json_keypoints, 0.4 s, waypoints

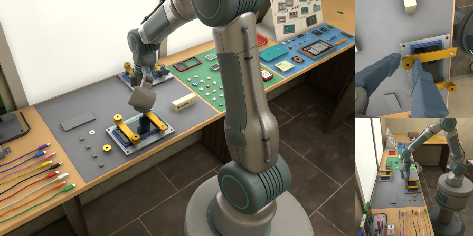R 451 -194 60, -3 5 -100, -63 77 6, 32. Base. Camera 22 474 760, 30 -67 -68, -88 -47 6
{"arm": {"points": [454.8, -200.4, 179.5, 467.3, -214.4, 58.1, 434.4, -174.3, 61.2]}, "base": [0.0, 0.0, 0.000]}

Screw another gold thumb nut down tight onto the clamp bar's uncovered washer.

{"arm": {"points": [453.9, -207.4, 179.4, 472.3, -205.6, 58.0, 420.5, -209.1, 61.2]}}
